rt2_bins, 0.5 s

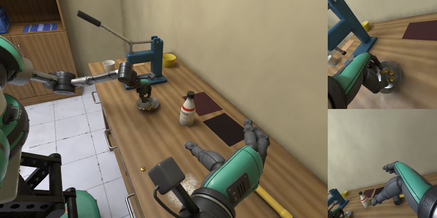R 515 -358 1188, 38 87 -32, 90 -25 36, 96, tips 15 -12 123, 21 106 124, 4 106 125, -13 107 122, -28 104 102. L 578 174 892, 15 -14 -98, -66 -75 1, 6, tips 18 -31 106, 18 -60 108, 6 -44 66, -10 -42 59, -21 -41 53. Camera 300 -540 1454, 36 69 -63, 91 -42 5

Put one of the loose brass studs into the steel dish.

0 128 128 128 128 128 128 0 128 128 128 128 128 128 128 128 128 128 128 128 128 128 128 127 128 119 121 134 128 245 128 128 128 128 128 128 128 128 128 128 128 129 128 128 128
